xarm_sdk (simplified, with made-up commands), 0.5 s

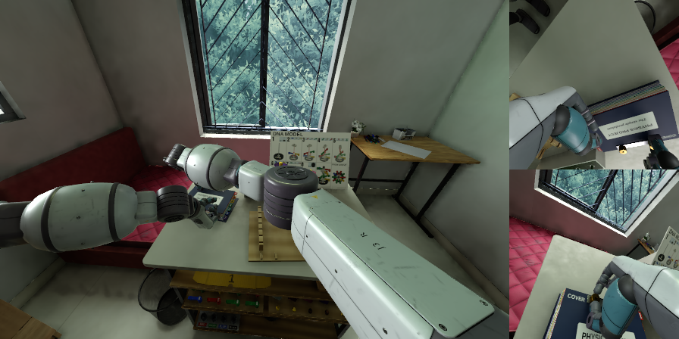R 909 233 54, 0 0 -100, 86 -51 0, 5, tips 23 40 133, 27 77 135, 9 54 84. L 764 167 76, 94 -25 -25, 30 19 94, 0, tips 22 -43 153, 24 -72 154, 9 -54 93. Base. Head 0 32. Camera 240 1 573, 85 0 -53, 0 -100 0
right.set_servo_cartesian([909.4, 233.4, 53.7, 180.0, 0.1, 59.3])
right.set_gripper_position(37)
right.move_thumb(23.4, 40.2, 132.9)
right.move_index(26.5, 77.2, 135.3)
right.move_middle(8.6, 54.2, 83.8)
left.set_servo_cartesian([763.7, 167.4, 76.4, 104.9, 14.5, 79.0])
left.set_gripper_position(0)
left.move_thumb(21.7, -43.1, 153.4)
left.move_index(24.2, -71.9, 154.3)
left.move_middle(8.5, -54.3, 92.9)
base.move(0.0, 0.0, 0.0)
head.move(-0.1, 32.0)

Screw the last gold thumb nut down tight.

right.set_servo_cartesian([915.2, 232.8, 51.8, 180.3, 0.1, 112.0])
right.set_gripper_position(58)
right.move_thumb(23.5, 37.9, 132.6)
right.move_index(26.0, 78.8, 135.4)
right.move_middle(8.7, 54.3, 83.7)
left.set_servo_cartesian([763.6, 168.0, 68.6, 105.0, 14.4, 79.1])
left.set_gripper_position(58)
left.move_thumb(21.6, -43.2, 153.3)
left.move_index(22.2, -89.5, 156.9)
left.move_middle(8.2, -54.4, 93.3)
head.move(-0.1, 32.2)
